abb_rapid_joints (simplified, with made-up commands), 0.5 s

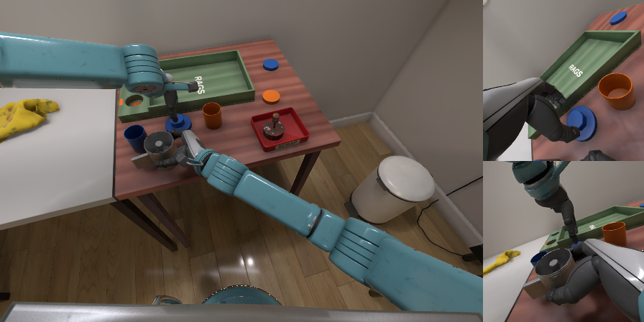R joints 39 -2 -62 80 0 -29 100, 495 212 43, 2 90 -44, 100 -2 0, 63, tips 16 8 124, 20 85 125, 5 86 126. L joints 105 33 -117 91 53 -59 90, 619 199 72, 0 0 -100, -97 -24 0, 54, tips 15 -12 124, 21 -81 125, 4 -82 125. Torso joints 252. Camera 161 2 513, 55 1 -84, 2 -100 0
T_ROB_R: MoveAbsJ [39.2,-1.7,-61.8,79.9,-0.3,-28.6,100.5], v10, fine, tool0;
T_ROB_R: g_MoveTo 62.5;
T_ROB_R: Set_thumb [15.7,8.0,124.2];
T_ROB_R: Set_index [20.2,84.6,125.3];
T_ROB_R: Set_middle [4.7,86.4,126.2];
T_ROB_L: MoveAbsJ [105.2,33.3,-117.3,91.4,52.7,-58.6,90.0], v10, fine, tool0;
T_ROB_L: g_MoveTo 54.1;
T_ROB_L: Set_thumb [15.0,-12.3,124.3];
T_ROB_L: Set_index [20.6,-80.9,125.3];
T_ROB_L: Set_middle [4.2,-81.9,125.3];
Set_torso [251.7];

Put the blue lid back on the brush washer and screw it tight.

T_ROB_R: MoveAbsJ [39.3,-1.7,-61.8,79.9,-0.1,-28.6,100.5], v10, fine, tool0;
T_ROB_R: g_MoveTo 47.4;
T_ROB_R: Set_thumb [18.7,42.1,118.2];
T_ROB_R: Set_index [19.2,62.7,122.3];
T_ROB_R: Set_middle [5.2,74.3,124.5];
T_ROB_L: MoveAbsJ [99.9,29.8,-116.8,86.8,49.7,-61.9,98.4], v80, fine, tool0;
T_ROB_L: g_MoveTo 54.2;
T_ROB_L: Set_thumb [15.1,-12.7,124.3];
T_ROB_L: Set_index [20.6,-80.2,125.3];
T_ROB_L: Set_middle [4.3,-81.8,125.3];
